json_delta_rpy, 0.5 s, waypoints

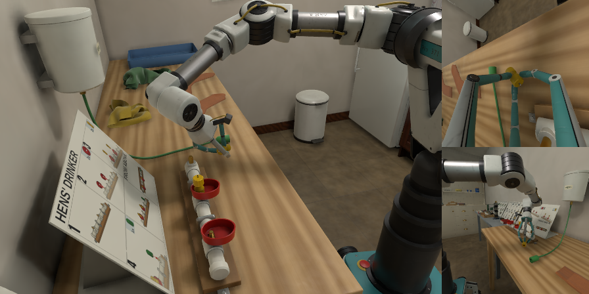R 557 -202 52, -33 -53 -78, 42 65 -63, 21, tips 0 -15 197, 16 8 198, -16 7 198. Base. Camera 573 650 587, -1 -85 -53, -100 5 -6

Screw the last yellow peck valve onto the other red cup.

{"arm": {"position": {"x": 2.2, "y": 17.1, "z": 16.6}, "rotation": {"roll": 3.5, "pitch": 2.8, "yaw": 6.2}, "grip": 0.04, "thumb": {"thumb_x": 0.0, "thumb_y": 7.9, "thumb_z": -2.5}, "index": {"index_x": -17.4, "index_y": -8.0, "index_z": -6.0}, "middle": {"middle_x": 16.8, "middle_y": -6.9, "middle_z": -5.6}}, "base": {"forward": 0.0, "left": -0.1, "turn_left": 0.0}}
